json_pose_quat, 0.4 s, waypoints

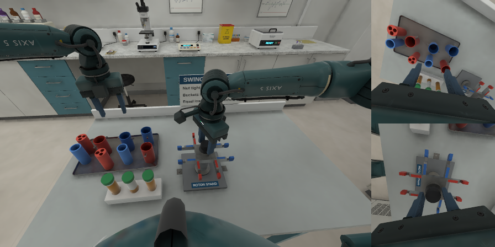R 402 -93 161, 0 0 -100, 93 37 0, 43. L 509 211 236, 0 0 -100, 22 -98 0, 57. Base. Camera 113 -6 521, 74 -5 -67, -7 -100 0
{"right": {"position": [0.402, -0.093, 0.161], "rotation": [0.000, 0.561, 0.828, 0.000], "gripper": 0.043}, "left": {"position": [0.509, 0.211, 0.236], "rotation": [0.000, -0.994, -0.109, 0.000], "gripper": 0.057}, "base": [0.000, 0.000, 0.000]}

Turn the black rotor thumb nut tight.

{"right": {"position": [0.402, -0.092, 0.162], "rotation": [0.000, 0.104, 0.995, 0.000]}}
